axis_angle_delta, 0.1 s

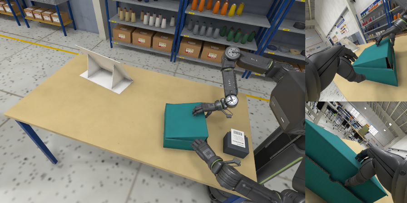R 513 -27 129, 40 5 -91, 91 11 41, 67, tips 12 -2 104, 18 77 105, 3 78 105, -11 74 102, -22 72 93. L 542 225 188, 3 -55 -83, -61 65 -45, 52, tips 13 -7 104, 17 -72 105, 4 -71 105, -10 -72 102, -23 -74 92. Base. Camera 788 648 906, 2 -70 -72, -99 -10 7

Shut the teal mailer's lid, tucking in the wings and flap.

right position: 0.1 0.0 -0.1; rotation: -0.10 0.99 0.12 0.2; gripper: 5.1; thumb: 0.1 0.9 0.1; index: 0.0 -0.3 0.1; middle: 0.0 -0.2 0.0; ring: 0.0 -0.1 0.0; little: -0.1 0.2 -0.1
left position: 0.0 0.0 0.0; rotation: -0.94 -0.32 0.09 0.1; gripper: 5.2; thumb: 0.0 0.0 0.0; index: 0.0 0.0 0.0; middle: 0.0 0.0 0.0; ring: 0.0 0.0 0.0
base: 0.0 0.0 0.0
